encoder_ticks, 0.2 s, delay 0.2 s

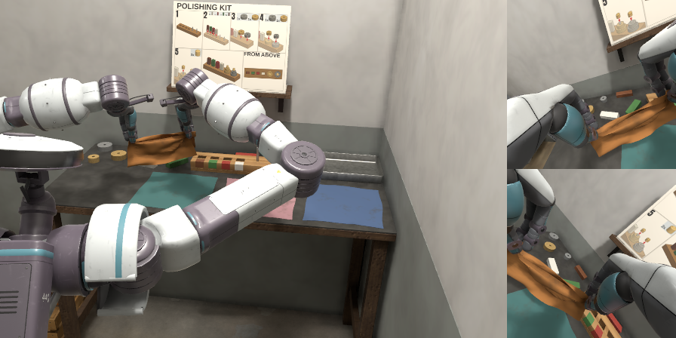R joints -29 119 94 105 75 -71 31, 837 -295 991, 18 -8 -98, 95 25 16, 0, tips 21 48 155, 30 66 155, 6 64 155. L joints 147 18 -80 102 59 -99 95, 795 -111 989, 19 -9 -98, -95 -25 -16, 0, tips 21 -48 153, 30 -65 155, 6 -65 152. Torso joints 168. Base. Camera -730 -387 1582, 90 -8 -43, -8 -100 3
1718,3406,3114,3248,2899,1244,2403,0,21,48,155,30,66,155,6,64,155,3719,2258,1133,3212,2723,919,3128,0,21,-48,153,30,-65,155,6,-65,152,168,0,0,2048

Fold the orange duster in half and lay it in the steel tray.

1730,3464,3100,3285,2866,1174,2569,0,24,75,145,29,50,149,6,57,151,3708,2354,1140,3251,2759,976,3012,0,24,-71,144,29,-50,148,6,-62,151,167,0,0,2048
